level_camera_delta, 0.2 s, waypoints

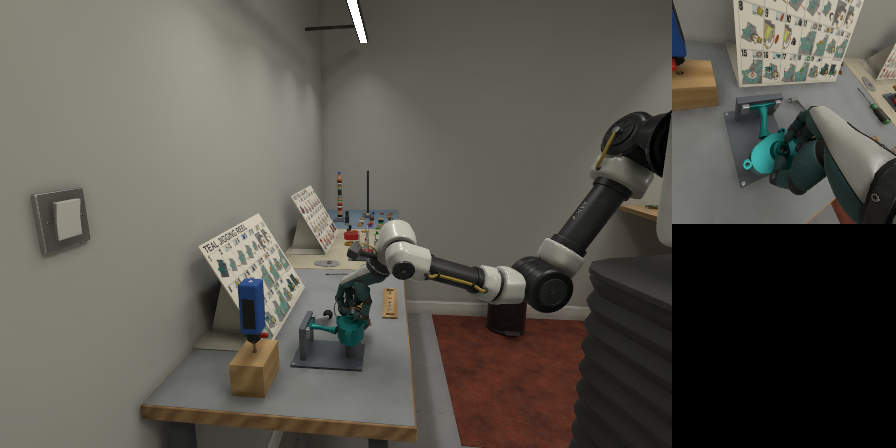R 27 404 830, -12 98 -17, -61 7 79, 13, tips 18 26 107, 18 65 108, 7 44 64, -10 43 56, -22 42 51. Base. Camera 1300, 0 21 98, 100 2 0

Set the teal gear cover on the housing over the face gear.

R501499500500500500499t499501500i500501500m500500506r500499504l500498504 B500500500
